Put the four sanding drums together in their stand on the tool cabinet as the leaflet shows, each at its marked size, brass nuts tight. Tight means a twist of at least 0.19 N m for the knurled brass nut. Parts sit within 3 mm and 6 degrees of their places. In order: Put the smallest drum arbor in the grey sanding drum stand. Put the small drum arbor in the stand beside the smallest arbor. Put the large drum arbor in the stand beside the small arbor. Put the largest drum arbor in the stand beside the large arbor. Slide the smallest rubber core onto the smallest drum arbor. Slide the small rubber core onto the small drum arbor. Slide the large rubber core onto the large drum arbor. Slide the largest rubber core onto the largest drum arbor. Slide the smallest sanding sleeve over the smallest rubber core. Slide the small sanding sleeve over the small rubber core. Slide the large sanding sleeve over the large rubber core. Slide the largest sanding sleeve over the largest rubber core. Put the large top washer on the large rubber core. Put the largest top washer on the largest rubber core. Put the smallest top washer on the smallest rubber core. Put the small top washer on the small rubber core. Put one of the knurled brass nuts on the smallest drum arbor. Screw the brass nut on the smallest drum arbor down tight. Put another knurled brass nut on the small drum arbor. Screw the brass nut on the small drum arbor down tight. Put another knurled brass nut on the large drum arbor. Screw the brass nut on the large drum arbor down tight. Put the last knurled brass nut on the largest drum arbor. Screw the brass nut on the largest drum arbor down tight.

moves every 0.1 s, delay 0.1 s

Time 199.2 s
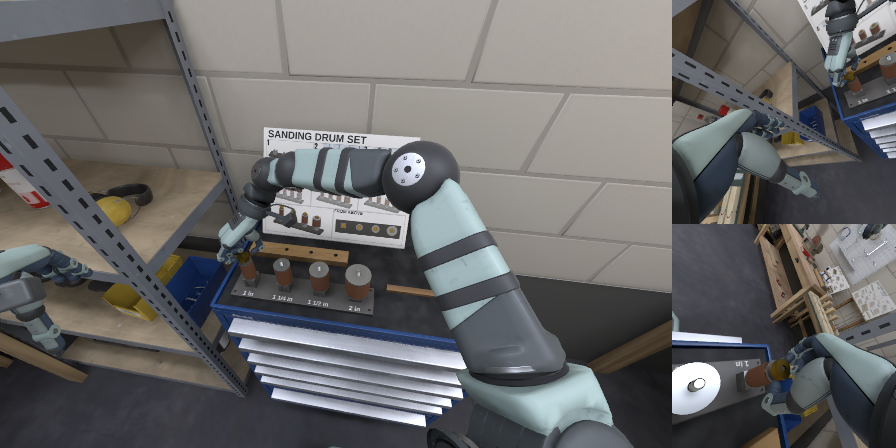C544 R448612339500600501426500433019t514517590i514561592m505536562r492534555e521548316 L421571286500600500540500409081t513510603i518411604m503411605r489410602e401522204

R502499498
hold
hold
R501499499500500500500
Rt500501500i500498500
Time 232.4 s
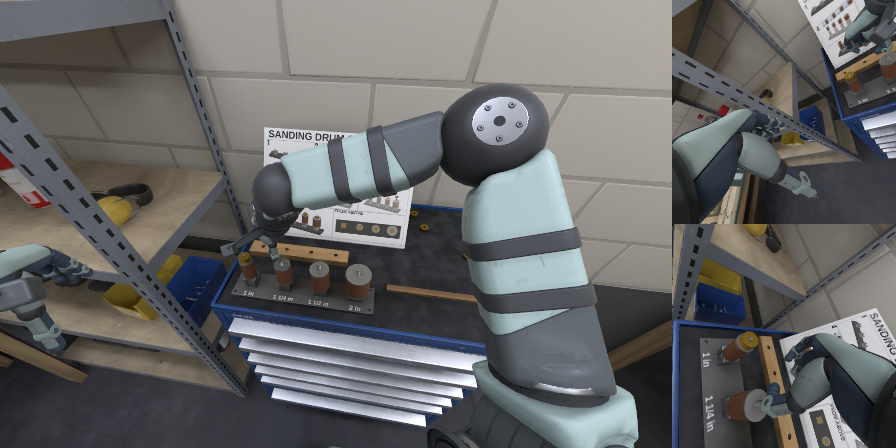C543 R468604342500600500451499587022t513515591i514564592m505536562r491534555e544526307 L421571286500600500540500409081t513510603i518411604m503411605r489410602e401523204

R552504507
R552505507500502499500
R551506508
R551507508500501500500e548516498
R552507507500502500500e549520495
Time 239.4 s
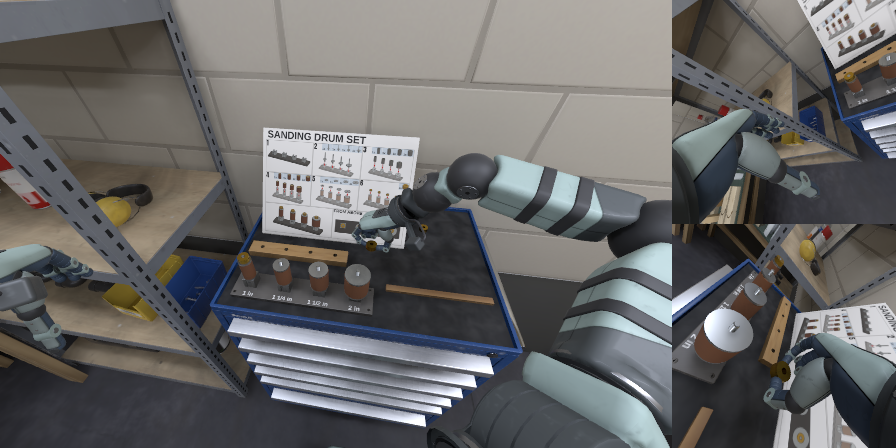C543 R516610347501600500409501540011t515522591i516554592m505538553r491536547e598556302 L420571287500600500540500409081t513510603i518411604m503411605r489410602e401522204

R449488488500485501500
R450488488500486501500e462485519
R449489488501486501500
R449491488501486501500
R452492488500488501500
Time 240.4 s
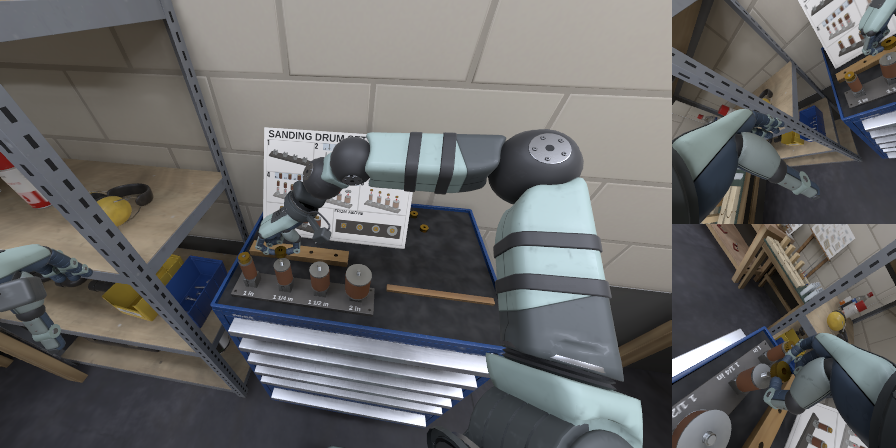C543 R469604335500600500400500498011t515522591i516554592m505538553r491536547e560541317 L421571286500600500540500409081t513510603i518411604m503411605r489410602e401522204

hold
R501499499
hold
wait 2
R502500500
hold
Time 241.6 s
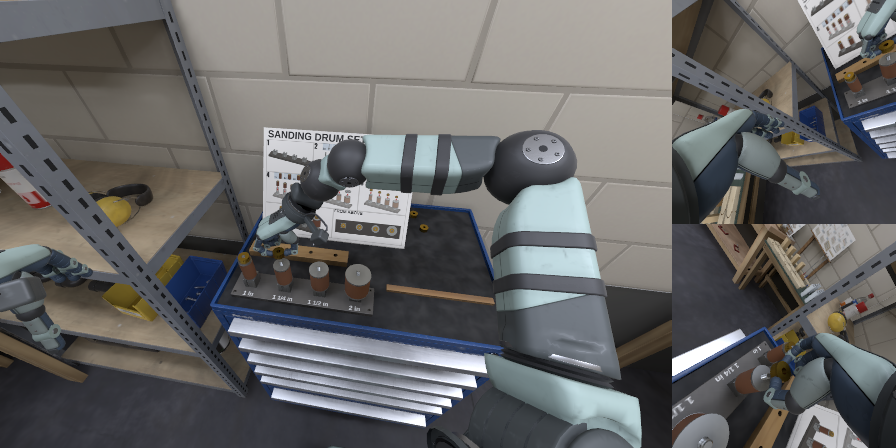C543 R469605336500600500400500497011t515522591i516554592m505538553r491536547e558542317 L420571286500600500540500409081t513510603i518411604m503411605r489410602e401523204

R501507499
R501508499e499507504
R501508499e499508504
R501507499
R500505499
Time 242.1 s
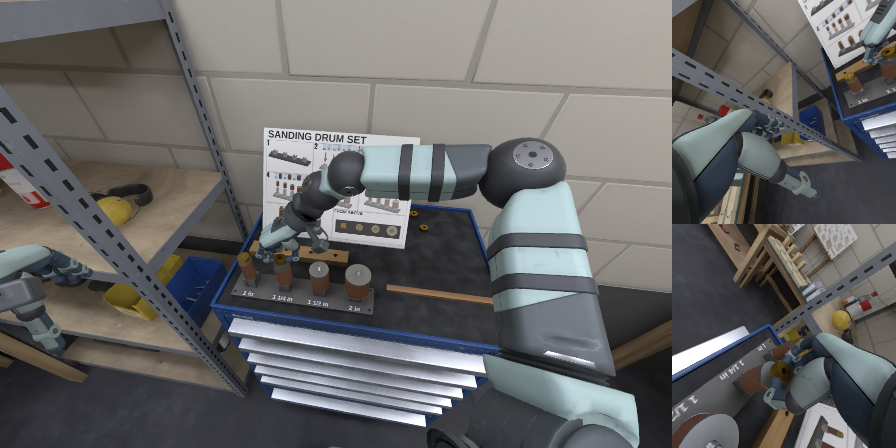C543 R469610336500600500400500497011t515522591i516554592m505538553r491536547e558545319 L420571286500600500540500409081t513510603i518411604m503411605r489410602e401523204

R500503499
Rt502508497
hold
hold
R501500499500520500500t502510496i501490495
R501500499500540499500i501489494
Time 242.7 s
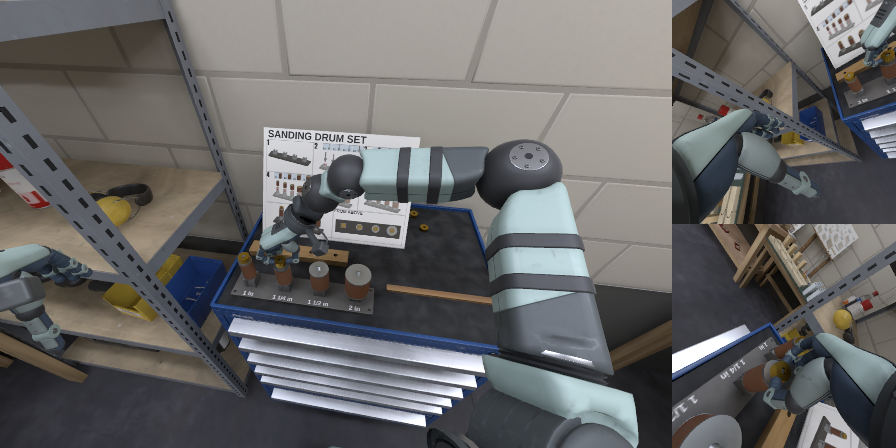C544 R468611336500600500400500501011t515522591i516554592m505538553r491536547e559545319 L420571286500600500540500409081t513510603i518411604m503411605r489410602e401522204

R502500499501547500500
R502500499501548500500e477485495
R501500499500548500500t501510495i502489495
R501500499500548500500
R501500498501548499500
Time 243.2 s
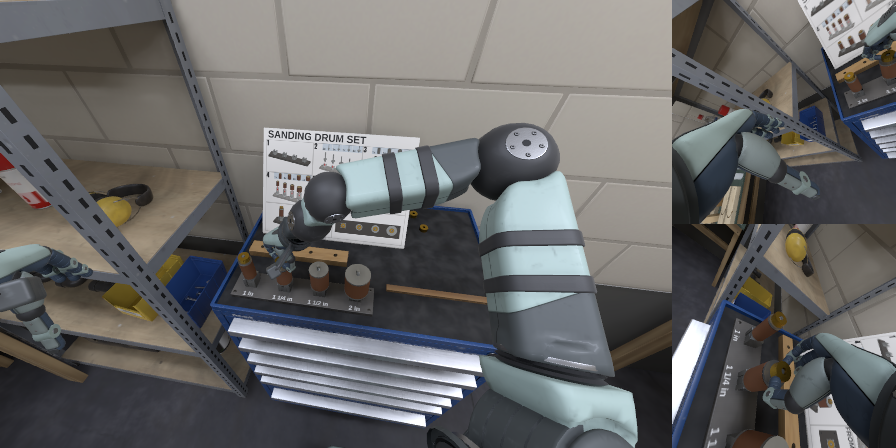C543 R469612336500600499438500578011t516522591i515554592m505538553r491536547e544536315 L420571286500600500540500409081t513510603i518411604m503411605r489410602e401523204

R501500498501548499500e437479472
R501500498500549499500e435477460
R501500497500549499500e436483454
R501500498501548499500e441496458
R501500498501545500500e451509470
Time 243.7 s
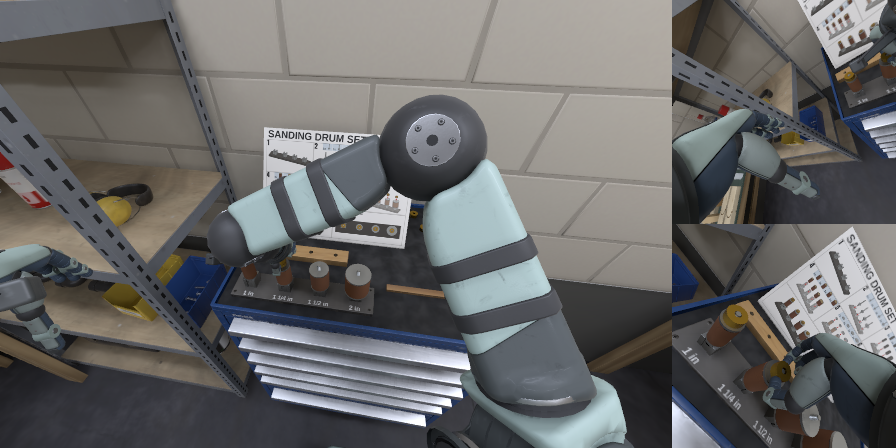C543 R469612336500600500524500597011t516522591i515554592m505538553r491536547e512527295 L421571286500600500540500409081t513510603i518411604m503411605r489410602e401522205

R501500498501528500500
R502500499500509500500
hold
R502500499
R501500499500500500500
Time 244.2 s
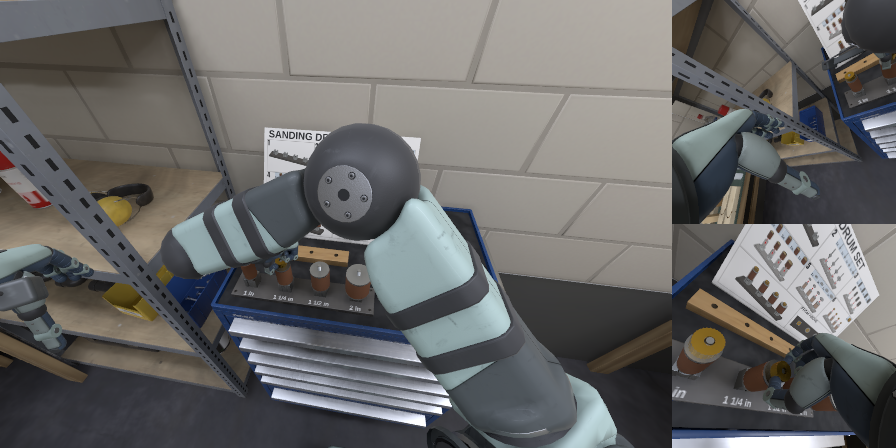C543 R470612336500600500554500584011t516522591i515554592m505538553r491536547e505530291 L421571286500600500540500409081t513510603i518411604m503411605r489410602e401522204

Rt500508497i502492496
R501500499500499500500t500503499i501497499
R501500499500498500500t500499500i499500500
Ri499501500
R502500499500496500500t500498500
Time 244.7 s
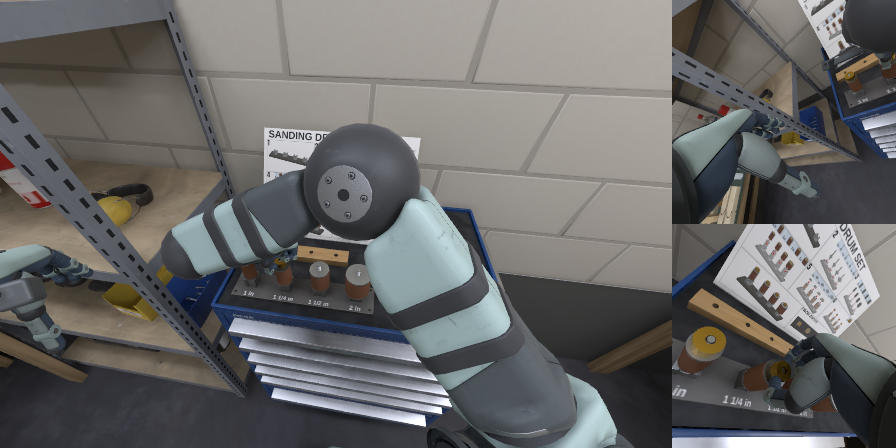C543 R470612336500600500553500585012t516522591i515555592m505538553r491536547e506530291 L421571286500600500540500409081t513510603i518411604m503411605r489410602e401523204

R501499500500478500500i500501500
R501499500500459501500t500496500i500503500
R501498499500451501500t499494501i500506500m500499503r500499502
R502498499500449501500t498496499i499506499m500499506r500499504
R501499500500449501500t498500499i499503499m500498506r500499504
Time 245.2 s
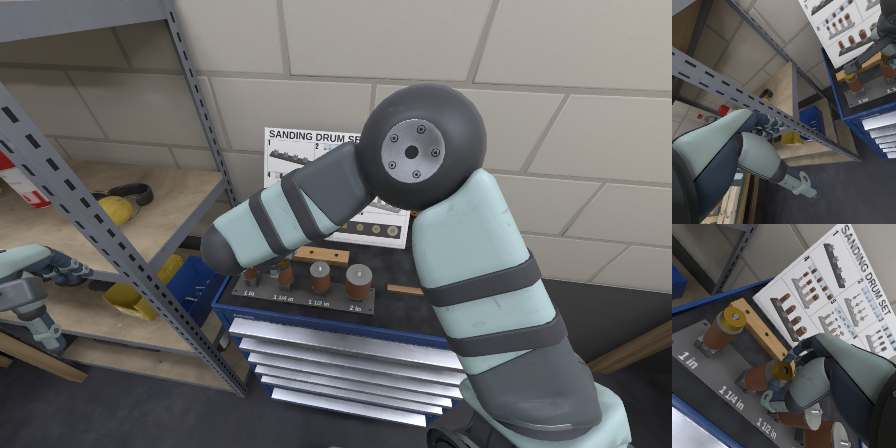C543 R469612336501600500494500600020t515516591i514560592m505538554r491536548e524522296 L421571286500600500540500409081t513510603i518411604m503411605r489410602e401522205

R501500500499449501500m500499506r500499505
R501500500499449500500i500499500m500500504r500499504
R501500500500449500500r500499504
R501499500500449501500m500500502e538522522
R501499500500449501500
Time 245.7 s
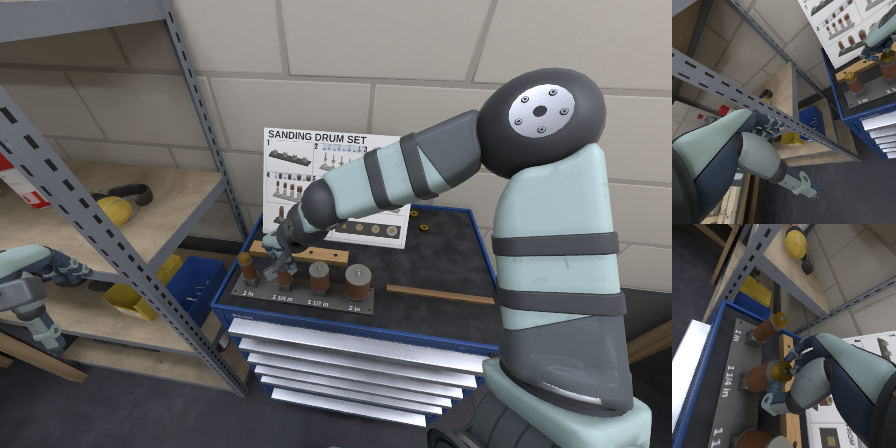C543 R469612335501600500414501552019t514517590i514561591m505537561r491534555e549527307 L420571286500600500540500409081t513510603i518411604m503411605r489410602e401523204

R501500501499449501500
R501500501499448500500
R500500500500448500500
R500500499500449501500
R500500498500449501500
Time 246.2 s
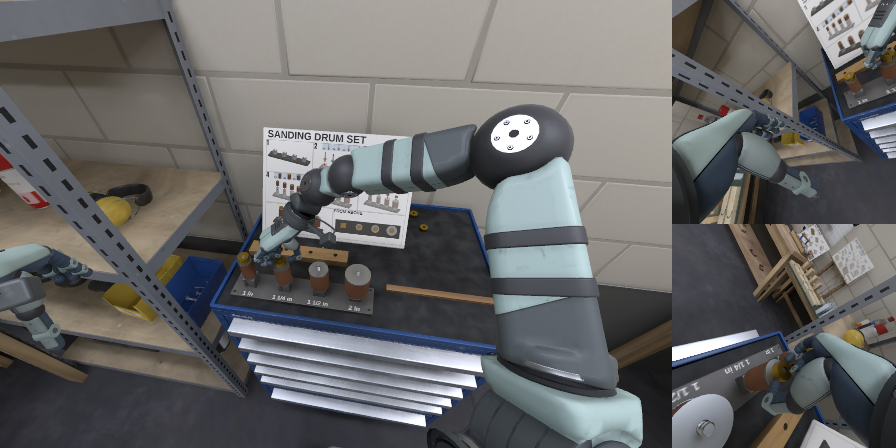C544 R469611336500600500409500458019t514517590i514561591m505536563r491534555e544536314 L420571286500600500540500409081t513510603i518411604m503411605r489410602e401522204

R500499498500449500500
R501500498500450500500
R501500498499449500500
R501500498499449500500
R501500498500453500500
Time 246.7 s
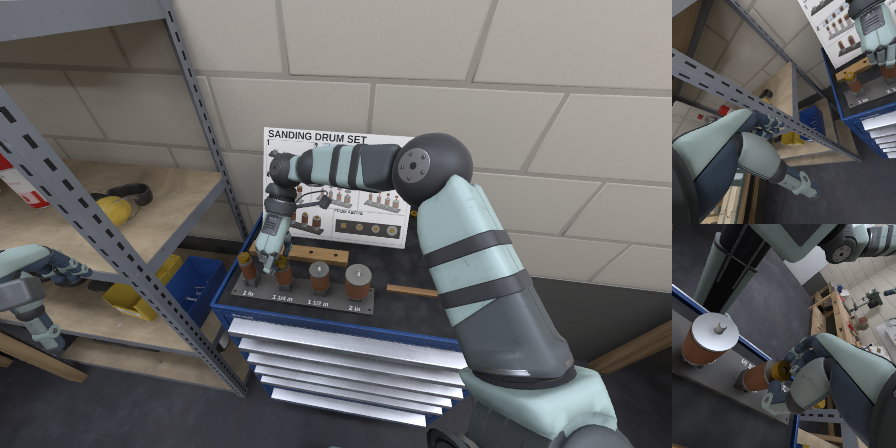C544 R469612335500600500485500401019t514517590i514561591m505536563r491534555e522546315 L421571286500600500540500409081t513510603i518411604m503411605r489410602e401522204

R501499498500471500500
hold
hold
hold
hold
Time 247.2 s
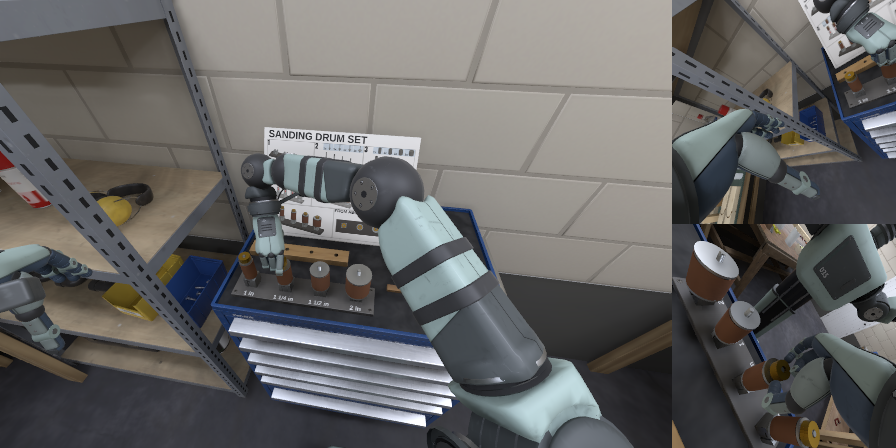C543 R469611335500600500520500402019t514517590i514561591m505536563r491534555e516549314 L421571286500600500540500409081t513510603i518411604m503411605r489410602e401522204

hold
R501499500t500503500i500497500
Rt501505500i501495500
hold
Ri500495500
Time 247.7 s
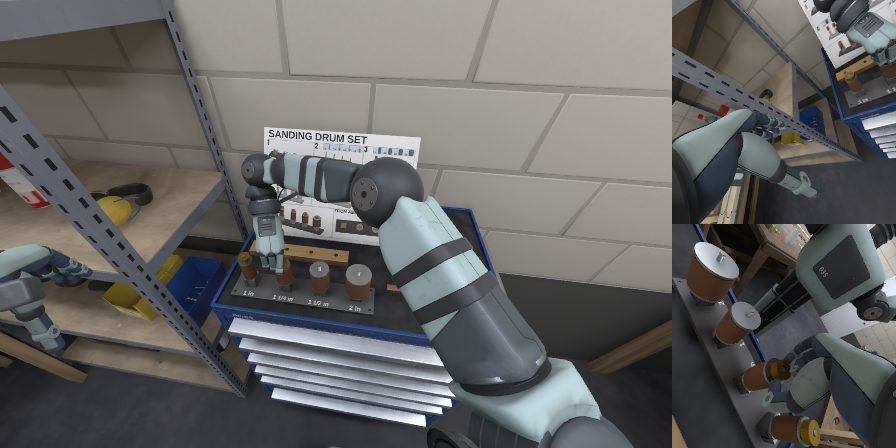C543 R469611335500600500520500402015t514520590i514559591m505536563r491534555e516549314 L421571286500600500540500409081t513510603i518411604m503411605r489410602e401522204

Rt500502500i500501500
Rt499499500i500498499
Rt500503499i501494498m500500498r500500498
R502500499500503500500t501507497i502490496m500500497
R502500499500521500500t501508497i502491496r500500497
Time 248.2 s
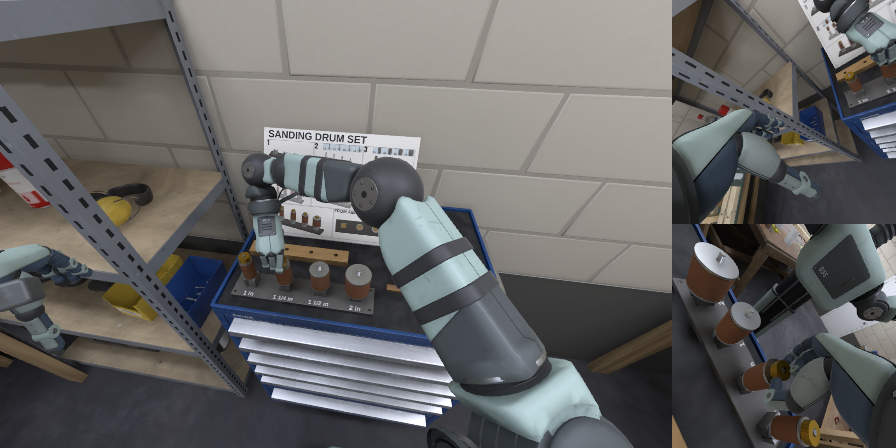C543 R469611335500600500519500402011t514522590i514555591m505536562r491534555e517549314 L421571286500600500540500409081t513510603i518411604m503411605r489410602e401523204

R502499499501541500500t501510496i502490496m500500497
R503499500500550500500m500500497r500500498
R503499500500551500500r500500498
R502499499500551500500m500500497r500500498e544484500
R501499499500551499500r500500498
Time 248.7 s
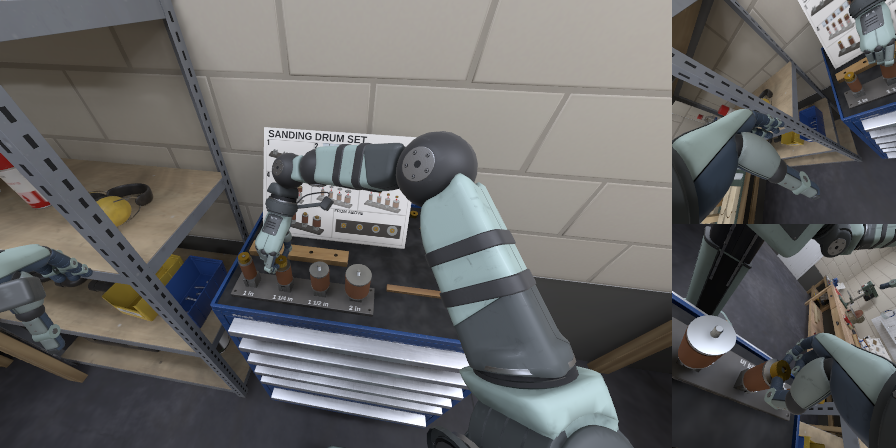C544 R469611336500600500451500413010t514523590i515555591m505536557r491534552e532540315 L421571286500600500540500409081t513510603i518411604m503411605r489410602e401522204

R502500499500551499500
R502500499501552500500m500500498r500501498
R502500498501552500500
R502500498500551500500e512488490
R501500498500551500500t502510496m500501499r500501498
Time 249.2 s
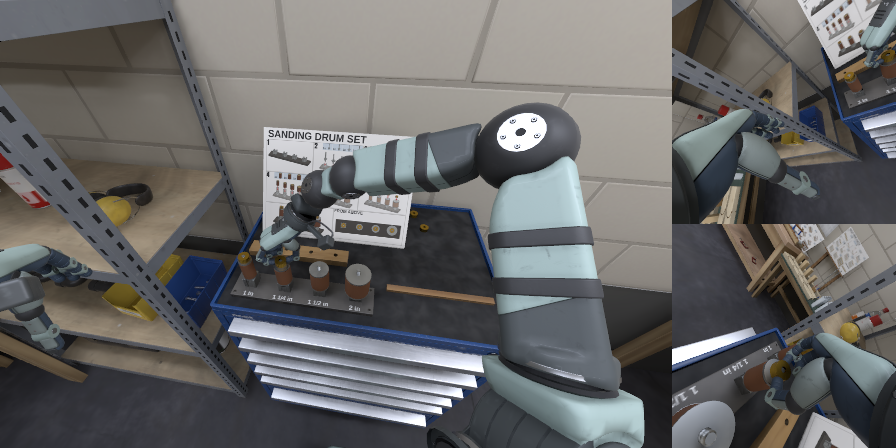C543 R469611336500600500400500502010t514523590i515555591m506536554r491535549e552531310 L420570286500600500540500409081t513510603i518411604m503411605r489410602e401522204

R501500498501551499500
R501500498501551499500
R500500498500552499500
R500500498500552499500e447490481
R500500498501552499500
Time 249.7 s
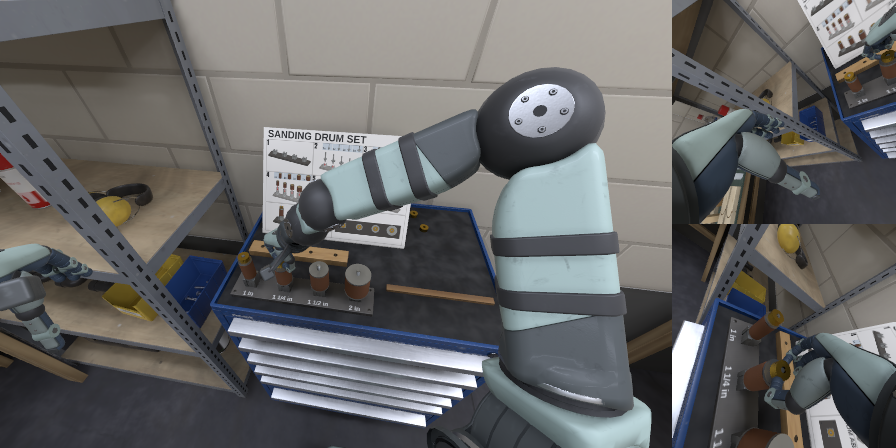C543 R469611336500600500438500578011t514523590i515555591m505537553r491536547e540523302 L420570286500600500540500409081t513510603i518411604m503411605r489410602e401522204

R500500498501552500500
R500500498500552500500
R500500498500552499500
R500500498500549499500
R500500498500530500500
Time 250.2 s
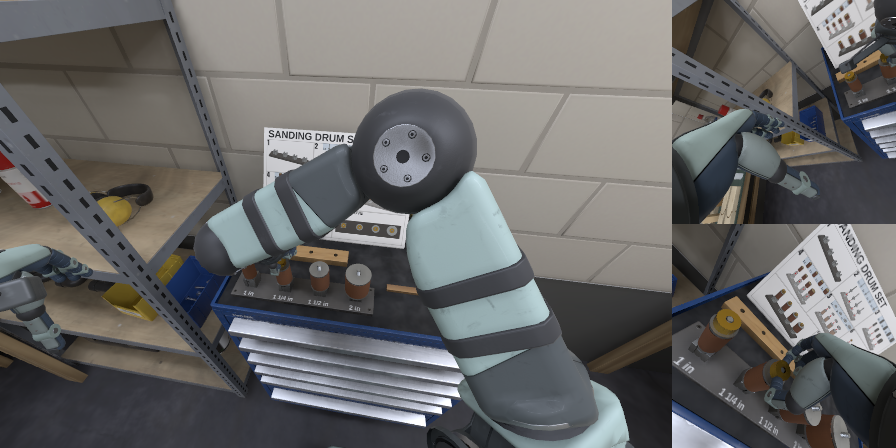C543 R469612336500600500539500592011t514523590i515555592m505537553r491536547e507528292 L421571286500600500540500409081t513510603i518411604m503411605r489410602e401522205

R500500498500510500500
hold
hold
hold
hold
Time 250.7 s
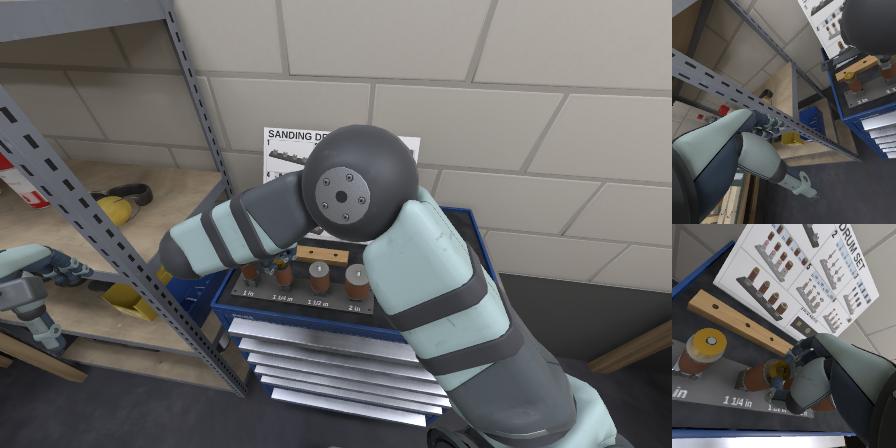C543 R469612336500600501554499584011t514523590i515555592m505537553r491536547e505530291 L421571286500600500540500409081t513510603i518411604m503411605r489410602e401522204

Rt501505498i500494498
R501500499500499500500t500499500i500499500
Ri500501500
R502500499500496500500t500499500
R502500500499478500500t500499500i500501500
